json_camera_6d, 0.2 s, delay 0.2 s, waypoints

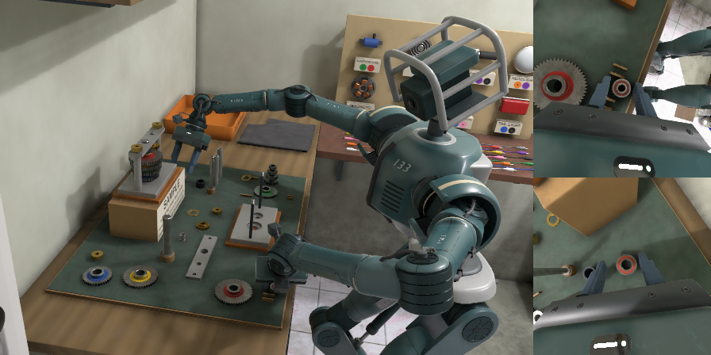R -269 -34 1673, -33 94 -5, -88 -29 38, 56. L 24 249 1242, -8 48 88, 100 5 6, 41. Base. Camera 825, 8 -88 -46
{"right": {"position": [-0.269, -0.034, 1.673], "rotation": [-0.348, -0.168, -0.922, -0.879, -0.285, 0.383], "gripper": 0.056}, "left": {"position": [0.024, 0.249, 1.242], "rotation": [0.016, -0.877, 0.480, 0.997, 0.052, 0.061], "gripper": 0.041}, "base": [0.000, 0.000, 0.000]}

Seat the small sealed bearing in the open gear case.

{"right": {"position": [-0.269, -0.034, 1.674], "rotation": [-0.348, -0.168, -0.922, -0.879, -0.285, 0.383], "gripper": 0.055}, "left": {"position": [0.025, 0.249, 1.242], "rotation": [0.014, -0.880, 0.474, 0.997, 0.050, 0.063], "gripper": 0.001}, "base": [0.000, 0.000, 0.000]}
